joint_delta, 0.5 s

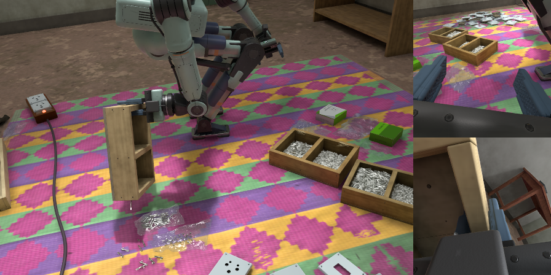R joints 96 82 23 94 86 -98 -52, -290 -429 341, -100 9 2, 5 40 91, 20. L joints 32 108 18 17 28 95 18, 308 117 236, -10 -98 -14, -96 14 -26, 94. Torso joints 7. Camera -115 -1442 829, 6 85 -53, 99 -12 -8

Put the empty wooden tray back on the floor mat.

R522434651519613538417490 L496512501473501512507500
